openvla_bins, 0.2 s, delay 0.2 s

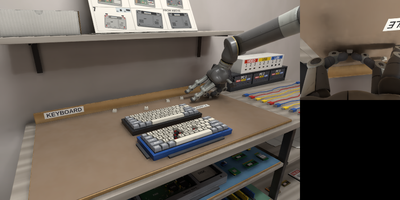R 309 -22 995, -21 76 62, -92 5 -38, 9, tips 0 -18 158, 30 123 159, 0 14 161, -30 123 158. Base. Camera 352, -2 -94 -35

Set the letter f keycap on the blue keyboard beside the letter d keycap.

110 128 95 127 124 129 0 128 128 128 128 124 131 128 128 128 128 125 130 128 128 128
